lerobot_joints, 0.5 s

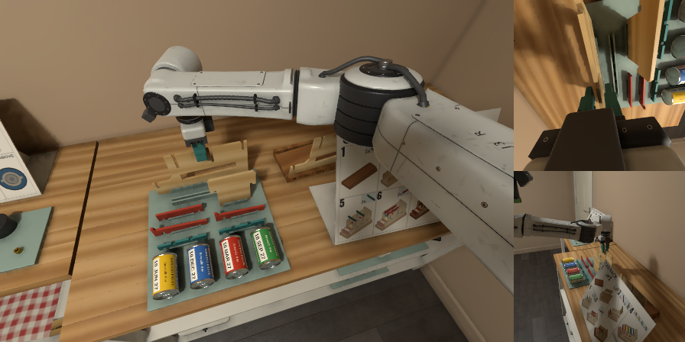R joints 21 78 -92 76 79 -85 155, 952 117 152, 1 0 -100, -99 17 -1, 22. Torso joints 571. Base. Camera 510 163 605, 56 -27 -79, -43 -90 0
{"j1.pos": 21.2, "j2.pos": 78.0, "j3.pos": -92.3, "j4.pos": 76.1, "j5.pos": 78.6, "j6.pos": -84.7, "j7.pos": 155.5, "grip.pos": 23, "t1.pos": 570.5, "forward.pos": 0.0, "left.pos": 0.0, "turn_left.pos": 0.0}

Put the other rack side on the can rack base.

{"j1.pos": 21.2, "j2.pos": 78.0, "j3.pos": -92.3, "j4.pos": 76.0, "j5.pos": 78.6, "j6.pos": -84.7, "j7.pos": 155.4, "grip.pos": 0, "t1.pos": 570.5, "forward.pos": 0.1, "left.pos": 0.1, "turn_left.pos": 0.0}
